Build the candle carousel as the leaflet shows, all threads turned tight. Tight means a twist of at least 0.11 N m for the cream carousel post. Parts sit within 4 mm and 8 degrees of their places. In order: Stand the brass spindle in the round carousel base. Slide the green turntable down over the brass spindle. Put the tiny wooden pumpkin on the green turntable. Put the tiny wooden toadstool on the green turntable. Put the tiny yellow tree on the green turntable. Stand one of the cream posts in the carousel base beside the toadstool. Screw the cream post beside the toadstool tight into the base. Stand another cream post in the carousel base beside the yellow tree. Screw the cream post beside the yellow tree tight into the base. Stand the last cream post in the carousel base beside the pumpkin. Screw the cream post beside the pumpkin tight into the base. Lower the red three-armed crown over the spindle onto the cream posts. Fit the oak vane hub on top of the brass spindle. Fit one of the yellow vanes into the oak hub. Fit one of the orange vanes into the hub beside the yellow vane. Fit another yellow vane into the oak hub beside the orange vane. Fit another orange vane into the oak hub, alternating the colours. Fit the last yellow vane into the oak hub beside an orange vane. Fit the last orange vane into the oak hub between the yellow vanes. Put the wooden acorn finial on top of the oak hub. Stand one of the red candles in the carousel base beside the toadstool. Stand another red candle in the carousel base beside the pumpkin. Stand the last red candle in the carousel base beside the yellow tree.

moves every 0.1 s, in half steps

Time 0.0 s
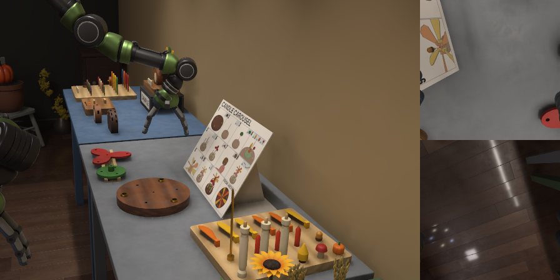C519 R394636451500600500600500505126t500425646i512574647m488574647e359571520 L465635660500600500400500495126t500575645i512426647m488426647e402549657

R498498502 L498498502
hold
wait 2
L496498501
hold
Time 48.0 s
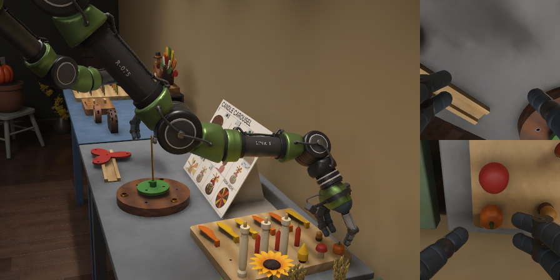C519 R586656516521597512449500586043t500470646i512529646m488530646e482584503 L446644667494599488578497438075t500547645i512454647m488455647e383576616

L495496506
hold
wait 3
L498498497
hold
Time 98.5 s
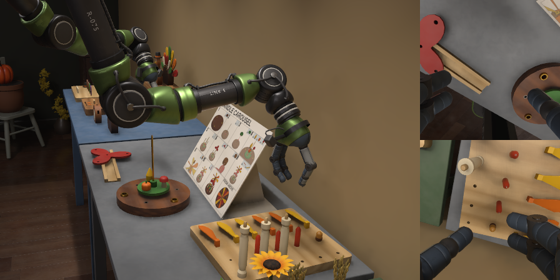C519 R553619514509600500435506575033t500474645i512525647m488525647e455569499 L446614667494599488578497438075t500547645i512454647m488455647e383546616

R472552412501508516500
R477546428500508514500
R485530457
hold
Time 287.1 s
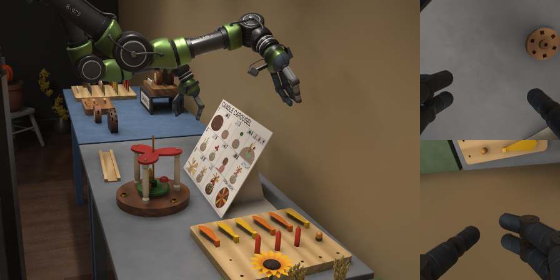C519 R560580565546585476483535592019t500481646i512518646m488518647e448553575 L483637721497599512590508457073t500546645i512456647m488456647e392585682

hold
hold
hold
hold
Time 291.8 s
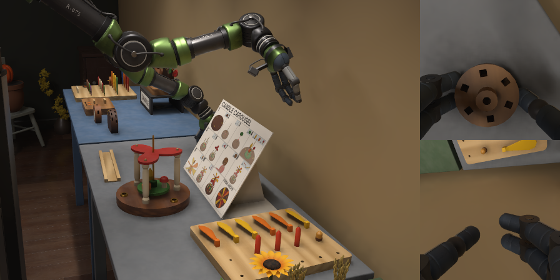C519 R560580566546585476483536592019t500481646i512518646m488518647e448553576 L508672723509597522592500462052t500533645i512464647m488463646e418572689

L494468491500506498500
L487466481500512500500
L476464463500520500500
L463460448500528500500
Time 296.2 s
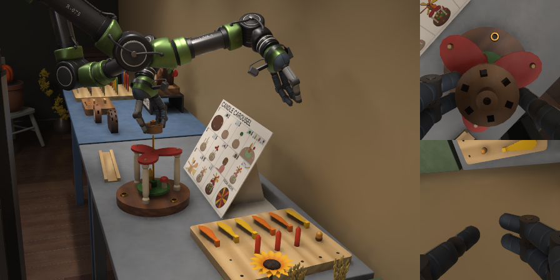C519 R560580566546585476483535592019t500481646i512518646m488518647e448553576 L460613599520597487445500416052t500533645i512465647m488463646e385587660

L496510499502498500500
L496510499
L498510500
L498510500
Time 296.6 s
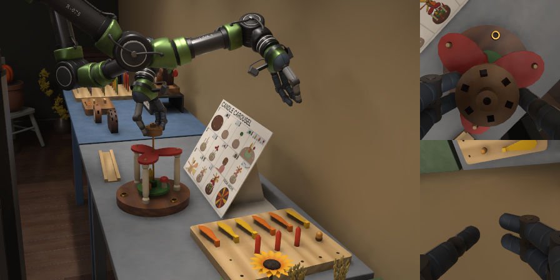C519 R560580566546585476483535592019t500481646i512518646m488518647e448553576 L459615599520597488446501416052t500533645i512465647m488463646e385587660

L498512502
L498512502
L498512502
L498510500
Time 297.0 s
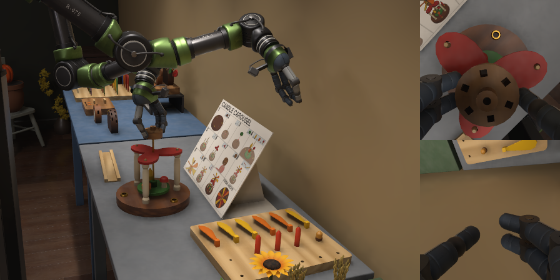C519 R560580566546585476483535592019t500481646i512518646m488518647e448553576 L460617599520597488446501416052t500533645i512465647m488463646e384587660

L498510500
L498510500
L498512502
L498510502
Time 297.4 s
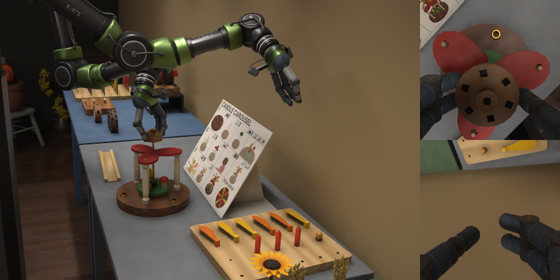C519 R560580566546585476483535592019t500481646i512518646m488518647e448553576 L460620599520597488446501416052t500533645i512465647m488463646e384587660

L498508502
hold
hold
L498498500
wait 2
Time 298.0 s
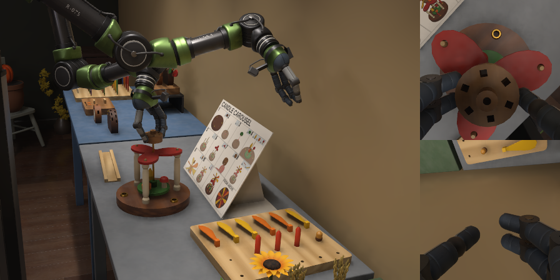C519 R560580566546585476483535592019t500481646i512518646m488518647e448553576 L460620599520597488446501416052t500533645i512465647m488463646e384587660

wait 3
Lt500493499i500509499m500503500
Lt500498500i500502500m500501500
Lt500501500i500499500m500499500
Lt500502500i500498500m500497500
Lt500504500i500497500m500496500
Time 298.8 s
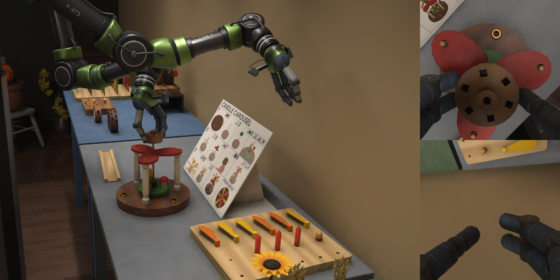C519 R560580566546585476483535592019t500481646i512518646m488518647e448553576 L460620599520597488446501416055t500535645i512463647m488462646e384587660

Lt500507500i500495500m500494500
Lt500509500i500494500
Li500496499m500498500
hold
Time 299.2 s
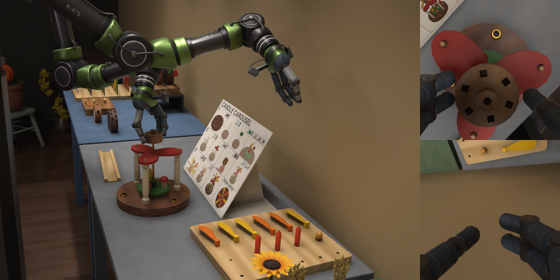C519 R560580566546585476483535592019t500481646i512518646m488518647e448553576 L460620599520597488446501416068t500543645i512457647m488457646e384587660

Lt500501500
R498500498503502496500 L498494502
R500510490510510488500 L498476502
R501520482516518479500 L498458500
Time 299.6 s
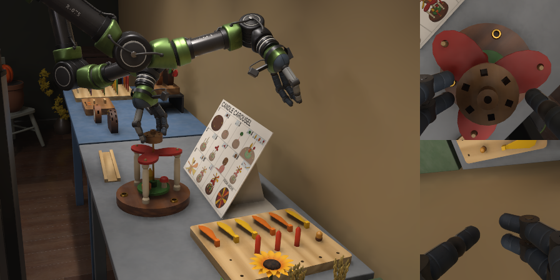C519 R560581565548584477486534593019t500481646i512518646m488518647e447553575 L459619599520597488446501416070t500544645i512457646m488457646e384587660

R499526473520524471500 L500448500500498500500
R495528471520528469500 L503446505499496504500
R490528468520530471500 L518450522492488513500
R488526467520530471500 L534454539486480522500
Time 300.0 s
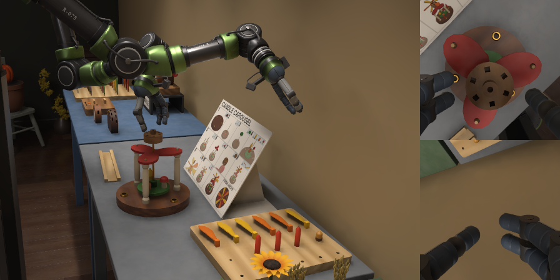C519 R560586560559578478506523597019t500481646i512518646m488518647e444558573 L461610600518597487448498414070t500544645i512457646m488457646e387586659

R486528467518530471500 L545458553483474527500
R484528467518530471500 L550456558480474529500
R482528466518530471500 L552454562480472529500
R480526464517530473500 L553452565480472529500
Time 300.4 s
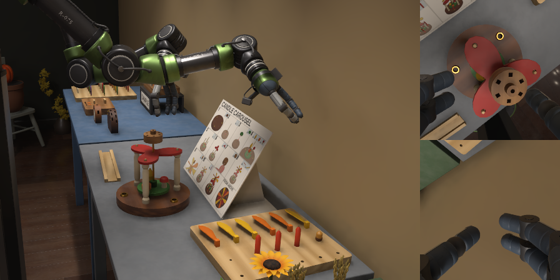C519 R558591554568569474528508596019t500481646i512518646m488518647e440562570 L469602610504597477465480409070t500544645i512457646m488457646e396584661

R478526465517530473500 L553450565480472529500
R476526465517532473500 L553448567480472529500
R474528467516532470500 L553446569480472529500
R474528467516532470500 L552444570480472529500
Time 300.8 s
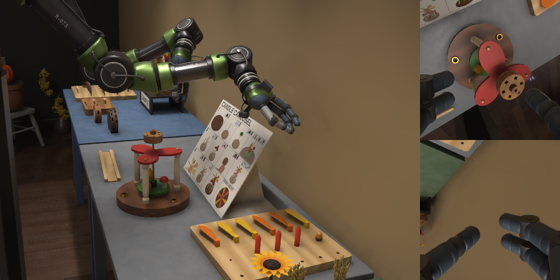C519 R555596547574559467546492589019t500481646i512518646m488518647e436566568 L479593621491593465486464408070t500544645i512457646m488457646e407580665

R474526467516530470500 L552444570480472529500
R474526467517530473500 L552444570480472529500
R472526466517530473500 L551444568480472529500
R470528466517532473500 L549444566480472529500
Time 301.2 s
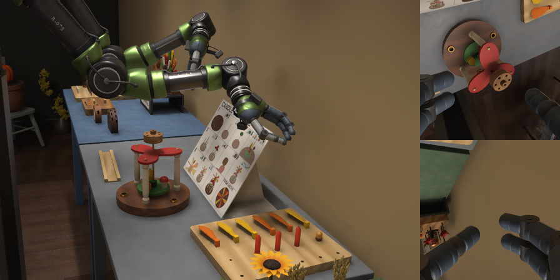C519 R551601541576550459559474577019t500481646i512518646m488518647e432570566 L489583634481585451510452413070t500544645i512457646m488457646e416575672

R470526466516532470500 L549446564480472529500
R469526468518532471500 L547446564480472531500
R469526468517530473500 L547448564480472531500
R471524468517530473500 L545448563480474529500
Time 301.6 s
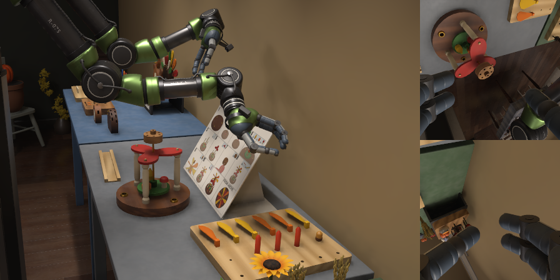C519 R546605535575541448566455561019t500481646i512518646m488518647e429572565 L498573645476574437535446423070t500544645i512457646m488457646e424569679

R470524466517530473500 L543446565480474529500
R470524466518532471500 L536450559481478525500
R469522468518532471500 L521468538487486516500
R469524470518530471500 L507486516495494507500
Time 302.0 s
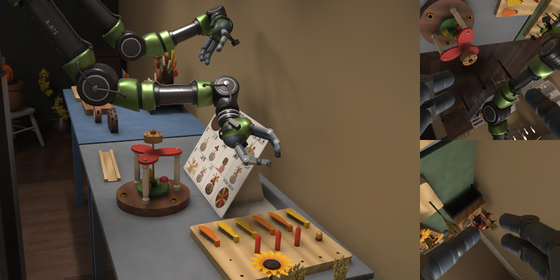C519 R540610529571534438566438542019t500481646i512518646m488518647e426574563 L505564655474562426553445435070t500544645i512457646m488457646e429564686

R469522468517530473500
R472522466517530473500
R472520466517532473500
R471520468518532471500
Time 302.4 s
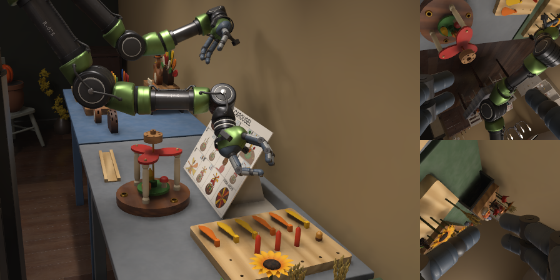C519 R535614523563529428560423522019t500481646i512518646m488518647e424575561 L505564655474561425554445436070t500544645i512457646m488457646e430564686

R471520470518530471500
R471520470518530471500
R471518468517530473500
R473516469517530473500
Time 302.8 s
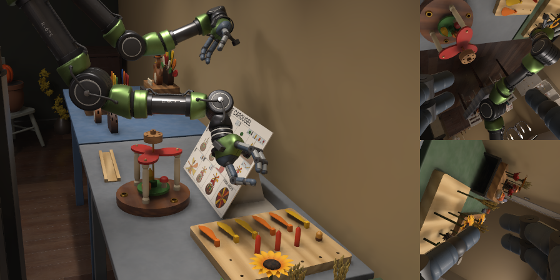C519 R530618517554527420547412503019t500481646i512518646m488518647e422576560 L505564656474562426554445436070t500544645i512457646m488457646e430564686

R473516469517530473500
R473516469517532473500
R473516471518532471500
R473516471518532471500
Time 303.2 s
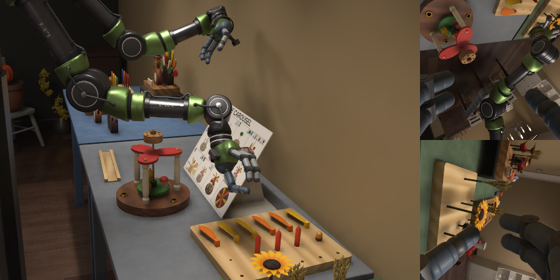C519 R526621512542527413530406485019t500481646i512518646m488518647e422577558 L505564655474562426554445436070t500544645i512457646m488457646e430564686

R471514470518530471500
R473514471517530473500
R472514473515530472500
R472514473515532472500
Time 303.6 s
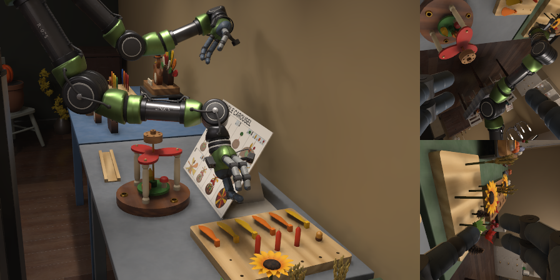C519 R521624506530530409509405471019t500481646i512518646m488518647e420578556 L505564655474562426554445436070t500544645i512457646m488457646e430564686

R472514475517532473500
R472514475517532473500
R472514475517532473500
R472514475515532472500
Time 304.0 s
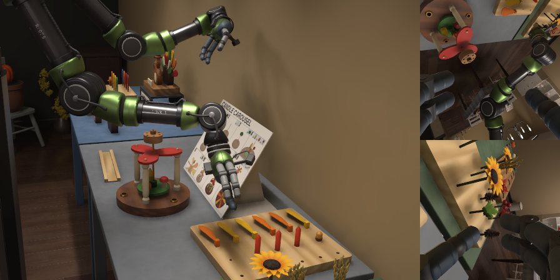C519 R516627502517536408486409462019t500481646i512518646m488518647e418579554 L505564655474562426554445436070t500544645i512457646m488457646e430564686

R474514477515532472500
R474514477515532472500
R471516479517532473500
R471516480517532473500
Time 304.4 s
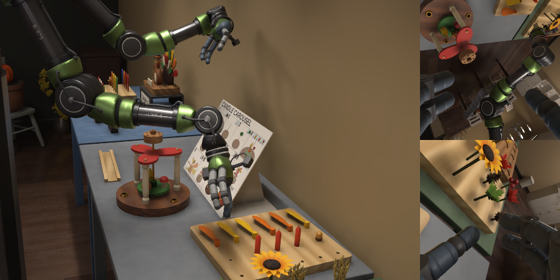C519 R511630498505543410463417458019t500481646i512518646m488518647e416579553 L505564655474562426554445436070t500544645i512457646m488457646e430564686

R469518482517534475500
R468520486517534475500
R466522488516534477500
R467522492516532481500
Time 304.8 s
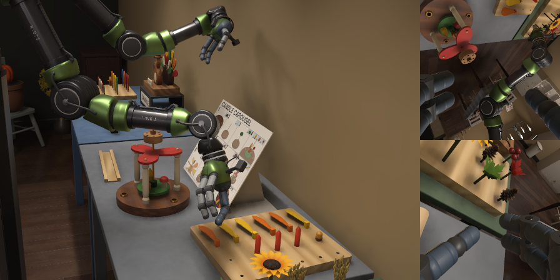C519 R505634495494553415442429460019t500481646i512518646m488518647e414580551 L505564655474562426554445436070t500544645i512457646m488457646e430564686

R478514496510520488500
hold
hold
hold
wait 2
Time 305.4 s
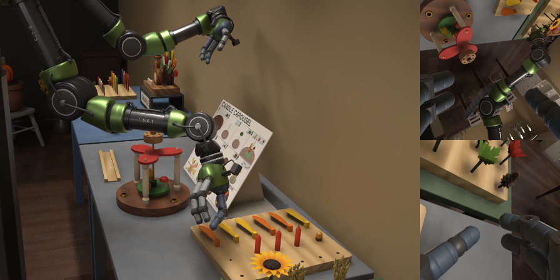C519 R503636494489557418435434463019t500481646i512518646m488518647e413581551 L505564655474562426554445436070t500544645i512457646m488457646e430564686

R497498504 L496498499
hold
hold
hold
hold
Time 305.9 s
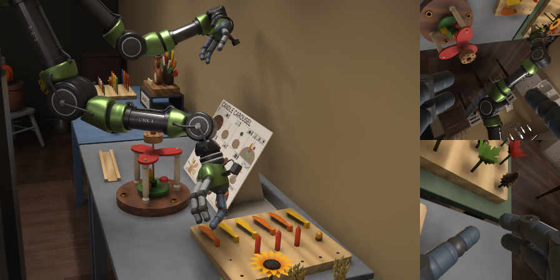C519 R503636495489557418435434463019t500481646i512518646m488518647e413581551 L505564655474562426554445436070t500544645i512457646m488457646e430564686

B500497503
B499490510
B498481520
B497473529
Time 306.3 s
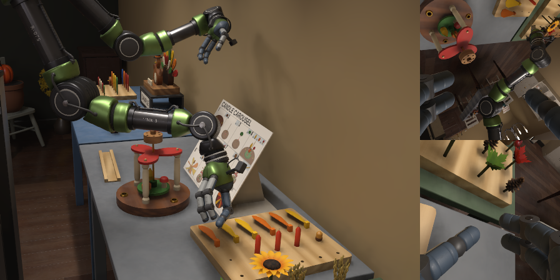C519 R507636497493556418436434460019t500481646i512518646m488518647e414581549 L503564657477561424556445439070t500544645i512457646m488457646e427564684

B497465537
B496457544
B496450552
L499498496 B496445558
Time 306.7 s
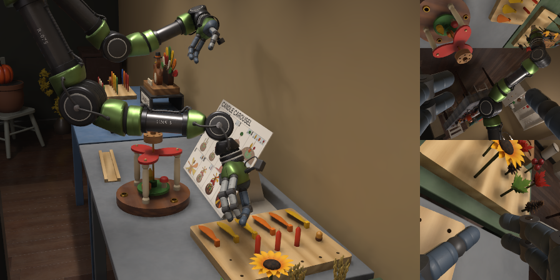C519 R523636499505557418443434451019t500481646i512518646m488518647e423581539 L495564658488562422565445447070t500544645i512457646m488457646e417564675

B497441563
B497437566
B497435568
B496434570
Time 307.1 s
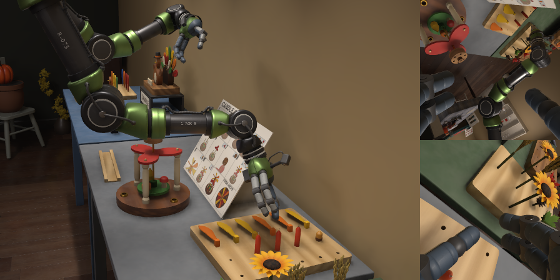C519 R544636509521557420454434441019t500481646i512518646m488518647e437581528 L485564658504561421574445461070t500544645i512457646m488457646e405564660

B496434570
B496435568
B497438565
B497442562
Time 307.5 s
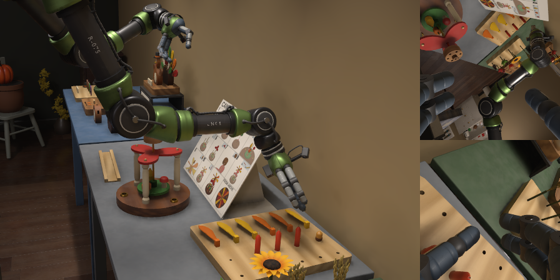C519 R562636522537557426467434432019t500481646i512518646m488518647e455581519 L474564656520562424580445477070t500544645i512457646m488457646e395564641

B497447557
B496453550
B497459543
B497467535
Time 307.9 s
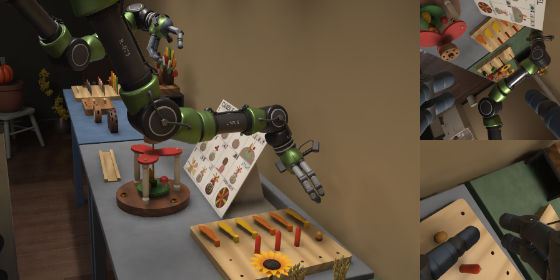C519 R574637534547557433477434428019t500481646i512518646m488518647e469581515 L467564653531562428583445489070t500544645i512457646m488457646e391564626

B498475527
B498483518
B499492509
hold
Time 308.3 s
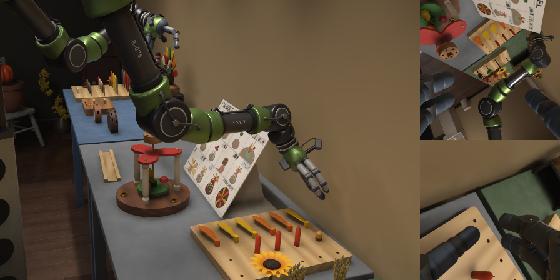C519 R577637538550557435481434427019t500481646i512518646m488518647e474581514 L465564652535562429583445493070t500544645i512457646m488457646e390564621

hold
R496496501
hold
hold
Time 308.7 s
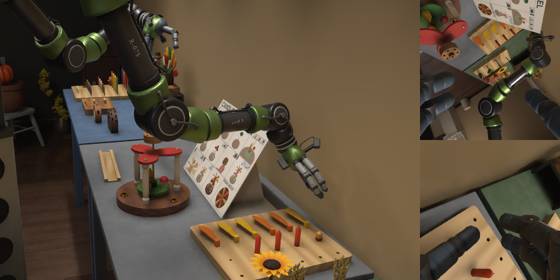C519 R577636538550557435480434427019t500481646i512518646m488518647e474581514 L464564653535561429583445493070t500544645i512457646m488457646e390564621

R502502499508512502500
R501506504517524500500
R498520508524532500500
R494536512527532501500
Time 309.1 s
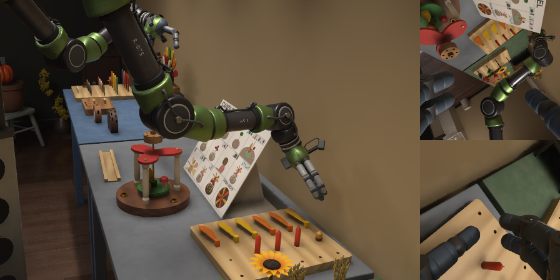C519 R577639539541564435470442424019t500481646i512518646m488518647e476580515 L465564653535562429583445493070t500544645i512457646m488457646e390564621

R491550516530530501500
R489554520530528501500
R489554527533528502500
R490550531532530500500
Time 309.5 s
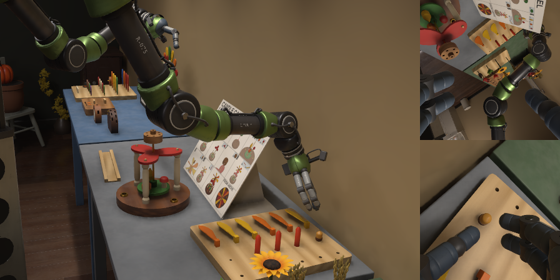C519 R575649543529576441456456422019t500481646i512518646m488518647e480578517 L465564653535562429583445493070t500544645i512457646m488457646e390564621

R490544536530530501500
R493540539530530501500
R493536539528530502500
R494532538528528502500
